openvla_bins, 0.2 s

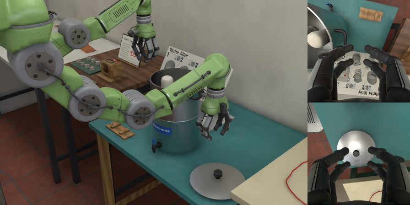R 211 105 1273, 2 88 48, 85 -27 45, 40, tips 18 -28 147, 18 28 147, -18 28 147, -18 -28 147. L -34 -190 1503, 3 88 47, -75 -29 59, 22, tips 18 19 146, 18 -19 147, -18 -19 146, -18 19 146. Base. Camera 886, -3 -88 -47

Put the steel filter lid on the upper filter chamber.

134 165 128 127 130 128 81 128 128 128 128 128 128 128 128 128 128 128 128 128 128 128 128 128 128 43 128 128 128 128 128 128 128 128 128 128 128 128 128 128 128
